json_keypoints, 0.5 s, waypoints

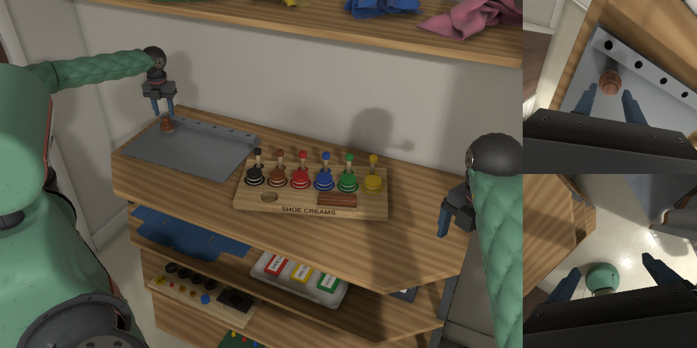R 752 -288 1080, 0 0 -100, 0 -100 0, 110. L 613 883 885, 1 0 -100, 73 -69 1, 45. Camera 101 -636 1773, 41 68 -61, 84 -54 -5
{"right": {"points": [752.0, -288.0, 1199.9, 751.7, -223.2, 1079.8, 751.7, -353.2, 1080.0]}, "left": {"points": [612.3, 883.3, 1005.2, 636.9, 860.6, 885.4, 589.3, 905.4, 885.0]}}

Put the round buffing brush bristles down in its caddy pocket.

{"right": {"points": [752.0, -287.9, 1199.9, 751.8, -223.1, 1079.8, 751.7, -353.1, 1080.0]}, "left": {"points": [612.8, 881.4, 978.8, 637.3, 858.8, 859.0, 589.7, 903.6, 858.6]}}
